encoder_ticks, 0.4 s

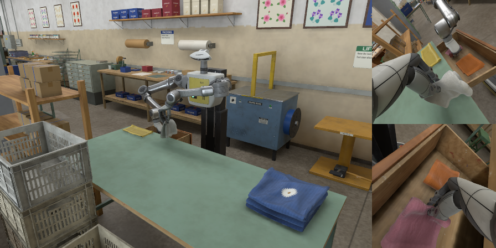R joints 36 68 -78 133 52 -57 -13, 383 -249 703, 0 -35 -94, 0 94 -35, 3, tips 16 35 135, 27 53 135, 5 55 136, -11 52 131. L joints 87 52 -82 117 100 -46 -11, 551 15 959, 0 5 -100, 0 100 5, 5, tips 16 -33 135, 24 -53 135, 6 -55 136, -11 -51 132. Torso joints 683. Base. Camera 1885 1365 1600, -71 -62 -33, -65 76 -1
2462,2818,1157,3564,2634,1405,1904,3,16,35,135,27,53,135,5,55,136,-11,52,131,3040,2641,1112,3381,3182,1529,1918,5,16,-33,135,24,-53,135,6,-55,136,-11,-51,132,683,0,0,2048

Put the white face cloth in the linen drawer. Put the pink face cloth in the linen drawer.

2457,2812,1159,3556,2636,1420,1898,0,21,71,120,19,35,126,5,44,130,-11,52,131,3040,2641,1112,3381,3182,1529,1918,0,20,-68,121,20,-34,126,5,-43,130,-11,-51,132,683,0,0,2048
